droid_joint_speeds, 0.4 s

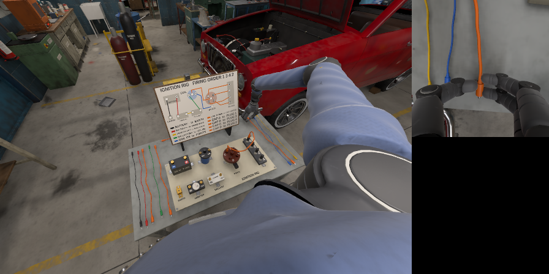R joints 81 56 -123 58 -52 15 11, 758 -762 844, -1 0 -100, 3 100 0, 6, tips 0 -16 158, 15 11 159, -15 14 159. Torso joints 916. Base. Camera 125 -44 1725, 55 -26 -79, -43 -90 0

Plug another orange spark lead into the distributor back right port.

[-0.10, -0.08, 0.27, -0.24, -0.38, 0.14, 0.98, 1.00, 0.000, 0.000, 0.000, 0.000, -0.002, -0.001, 0.000, -0.003, -0.001, -0.001, 0.000, 0.000, 0.000]
